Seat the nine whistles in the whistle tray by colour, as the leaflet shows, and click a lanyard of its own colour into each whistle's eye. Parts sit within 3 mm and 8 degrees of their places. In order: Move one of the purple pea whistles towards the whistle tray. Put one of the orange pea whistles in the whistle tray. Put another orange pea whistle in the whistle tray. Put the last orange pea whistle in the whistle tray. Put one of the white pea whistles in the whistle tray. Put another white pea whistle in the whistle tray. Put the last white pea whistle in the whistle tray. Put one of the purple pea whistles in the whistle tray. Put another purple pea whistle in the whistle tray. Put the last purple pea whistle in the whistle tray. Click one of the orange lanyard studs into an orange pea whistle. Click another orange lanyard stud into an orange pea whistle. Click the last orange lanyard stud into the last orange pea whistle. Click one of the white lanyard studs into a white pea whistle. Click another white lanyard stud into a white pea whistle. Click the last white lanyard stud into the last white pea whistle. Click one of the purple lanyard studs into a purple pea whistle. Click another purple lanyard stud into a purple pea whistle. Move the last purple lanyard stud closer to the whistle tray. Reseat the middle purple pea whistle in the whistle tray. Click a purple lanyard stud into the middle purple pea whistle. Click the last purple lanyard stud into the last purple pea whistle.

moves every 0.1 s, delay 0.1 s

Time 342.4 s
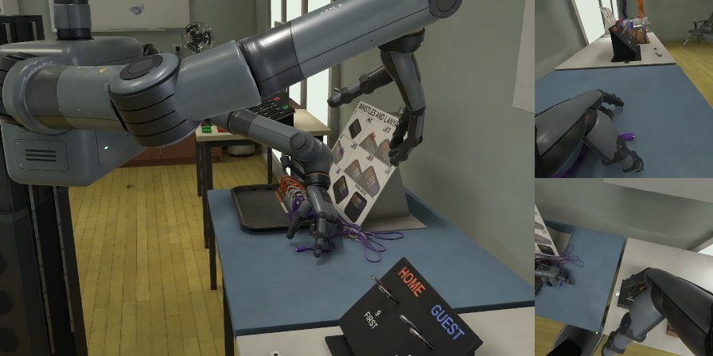C517 R537539456442574534579562500096t517487622i529606623m506607625r482607621e467522414 L522628550458589481444492583064t517502624i530388620m506456575r487460567e456560628

L502466535502471493500i499515503
L504477536503471493500
L504485533503473494500
L502489529503475495500
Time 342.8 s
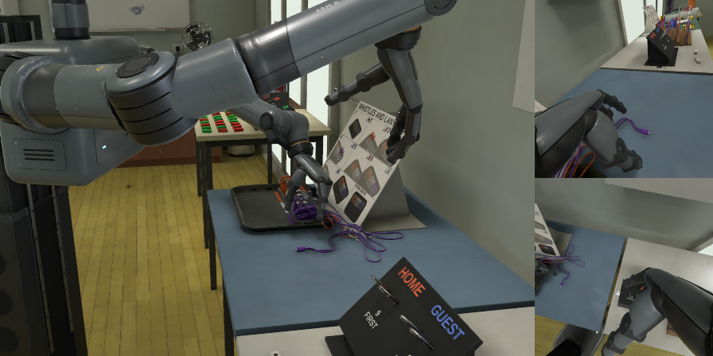C517 R536539456442574534579562500096t517487622i529606623m506607625r482607621e467522414 L523612564479593471415497552052t517500623i528407625m506456575r487460567e442540639

L501492529504476495500e467498505
L500494533505474495500e458526502
L499497541506471495500
L499500546507469495500
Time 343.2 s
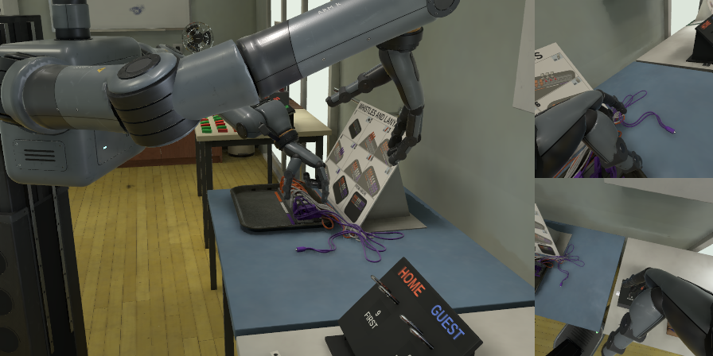C517 R537539456442574534579562500096t517487622i529606623m506607625r482607621e467522414 L525608577497596472402502517052t517500623i528407625m506456575r487460567e428537641

L498504546507471496500
L497506542507476498500
L497506530505484499500
L499504517503491500500
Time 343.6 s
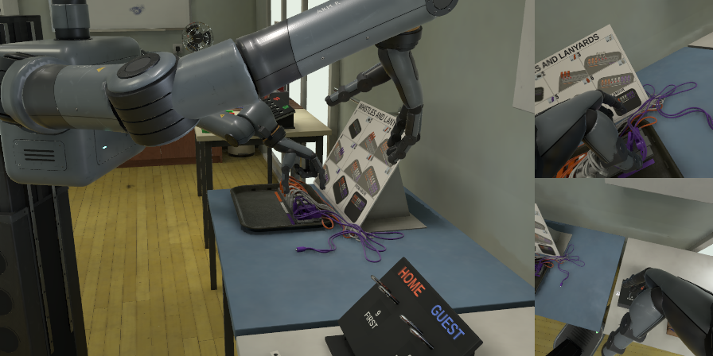C517 R536539456442574534579562500096t517487622i529606623m506607625r482607621e467522414 L524608597512598483403508477052t517500623i528407625m506456575r487460567e412551637

L500502508
hold
hold
L499500500
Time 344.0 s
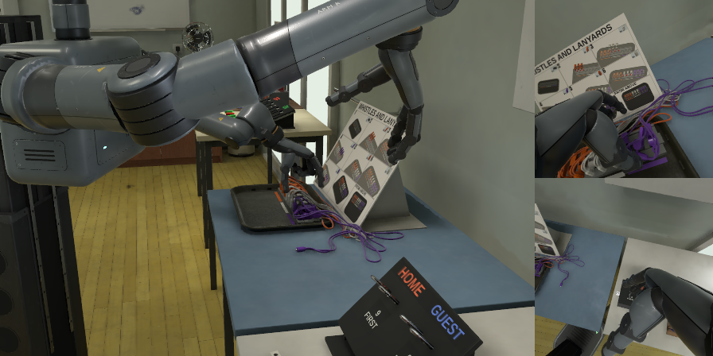C517 R537539456442574534579562500096t517487622i529606623m506607625r482607621e467522414 L523610601513598486405508469052t517500623i528407625m506456575r487460567e411553636

hold
hold
hold
L500500499503501500500t500499500i500501500
L500501497508503500500
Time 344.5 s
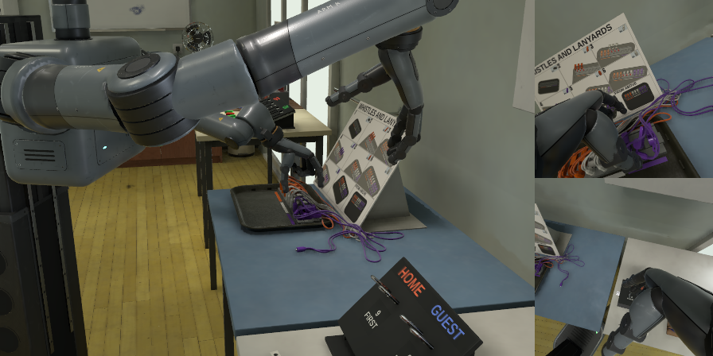C517 R536539456442574534579562500096t517487622i529606623m506607625r482607621e467522414 L523610601513598486405508469052t517500623i528407625m506456575r487460567e411553636

L500502496514507499500e512494503
L500504496520510499500
L500505495525511498500
L499506495528511496500
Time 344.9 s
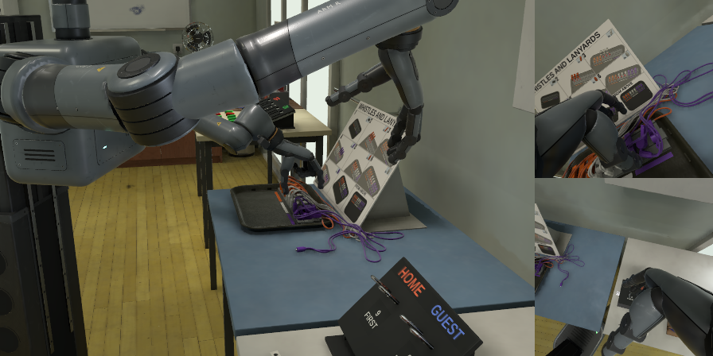C517 R536539456442574534579562500096t517487622i529606623m506607625r482607621e467522414 L523610601513599501403513478051t517500623i528408625m506456575r487460567e415551637

L499506496528511494500
L498506497527510492500e511505499
L498507497527509490500
L498507497526509489500
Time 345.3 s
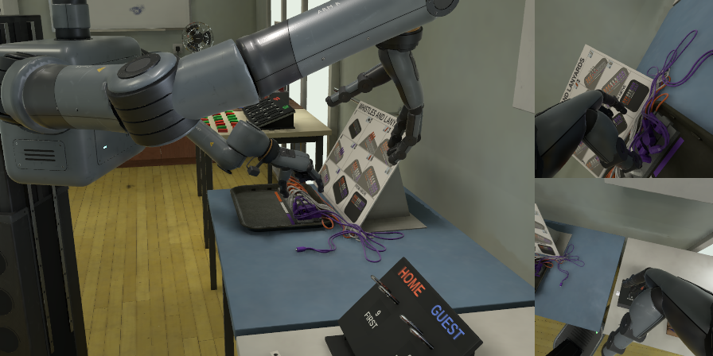C517 R537539456442574534579562500096t517487622i529606623m506607625r482607621e467522414 L523612600523589538403524502051t517500623i528408625m506456575r487460567e421553637

L499507498524508488500
L499507498520506488500
L499506498513504492500
L499503499506502496500
